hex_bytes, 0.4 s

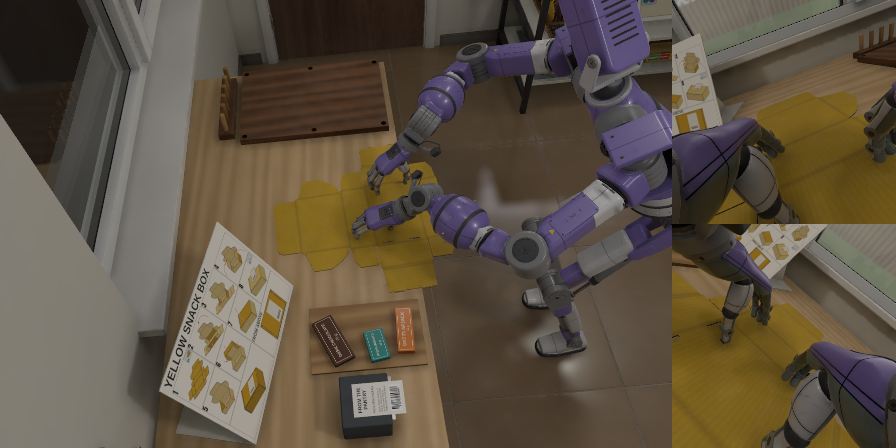R 57 1393 1185, 1 100 0, -94 1 -33, 72, tips 15 3 124, 21 90 126, 4 90 125, -12 91 122. L 6 1406 1052, -12 96 25, 99 9 15, 78, tips 7 -6 125, 21 -99 126, 4 -99 125, -12 -100 122. Base. Camera 1429, -6 80 60, 100 7 0

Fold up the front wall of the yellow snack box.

32386679487D8049BE40D8008008008008008008008008008008008007F97E38118098007BC20B887924805800800800800800800800800800800800800
